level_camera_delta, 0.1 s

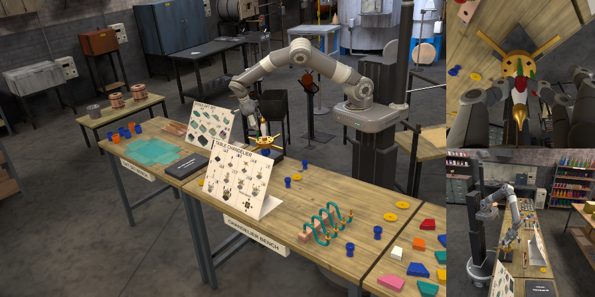R 74 854 1897, 27 96 4, 5 -5 100, 16, tips 0 -21 175, 30 94 176, 0 19 177, -30 95 176. Base. Camera 1958, -6 46 89, 99 14 0

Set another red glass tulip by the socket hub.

R501505500500500500485t500523489i500500500m500464482r500500500 B500500500
